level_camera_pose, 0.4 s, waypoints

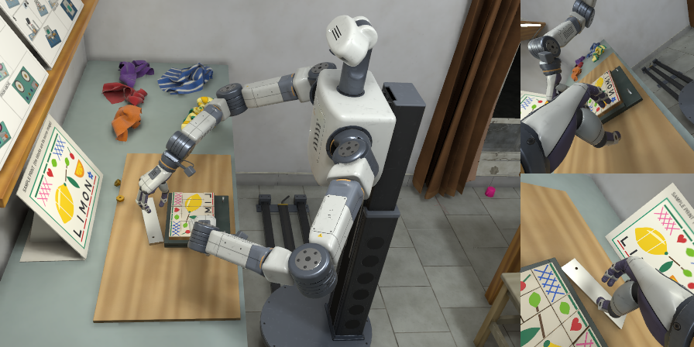R -256 1145 1299, 0 100 1, -84 1 -54, 30, tips 16 24 124, 24 70 125, 6 69 125, -10 42 59, -21 41 54. L -72 1132 1139, -3 97 25, 8 25 -96, 58, tips 15 -10 124, 24 -83 126, 6 -84 126, -10 -40 66, -21 -39 59. Base. Camera 2029, 4 61 79, 100 -7 0
R436786575500600501416501446030t500500500i500500500m500500500r500500500l500500500 L482783535497597525508525404058t500500500i500500500m500500500r500500500l500500500 B500500500

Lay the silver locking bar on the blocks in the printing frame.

R440786575500600500430501428036t499497501i500502500m500503500r500498506l500499506 L482783535498597525508525404058l500500499
